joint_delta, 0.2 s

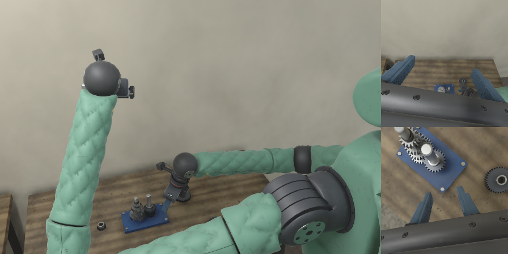R joints 59 -10 -80 93 -136 89 42, 562 438 910, 23 28 -93, 79 -62 0, 48. L joints 9 71 40 126 -98 90 13, 562 586 1382, 80 -11 -59, -20 -98 -8, 110. Torso joints 712. Camera -438 647 1852, 82 -25 -52, -30 -95 -2

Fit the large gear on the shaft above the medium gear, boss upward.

R485551496583502523513500 L499497501500499501498500 T501
